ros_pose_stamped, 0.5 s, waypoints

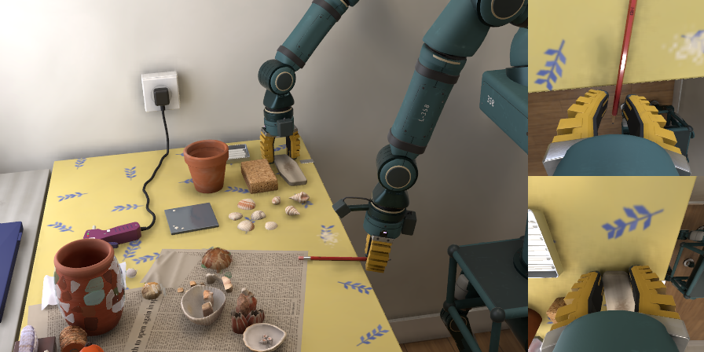R 654 -219 765, 0 3 -100, -99 -14 0, 36. L 553 241 757, 17 -4 -98, -24 -97 0, 24. Camera 909 1415 1580, -11 -88 -47, -99 15 -4
right_pose: {position: {x: 0.6539, y: -0.2190, z: 0.7645}, orientation: {x: -0.756, y: 0.654, z: 0.012, w: 0.011}}
right_gripper: {position: 0.0364}
left_pose: {position: {x: 0.5529, y: 0.2408, z: 0.7567}, orientation: {x: 0.989, y: -0.120, z: 0.086, w: 0.012}}
left_gripper: {position: 0.0236}

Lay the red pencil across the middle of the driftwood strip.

right_pose: {position: {x: 0.6540, y: -0.2191, z: 0.7637}, orientation: {x: -0.756, y: 0.654, z: 0.013, w: 0.011}}
right_gripper: {position: 0.0302}
left_pose: {position: {x: 0.5529, y: 0.2408, z: 0.7560}, orientation: {x: 0.989, y: -0.120, z: 0.086, w: 0.012}}
left_gripper: {position: 0.0013}
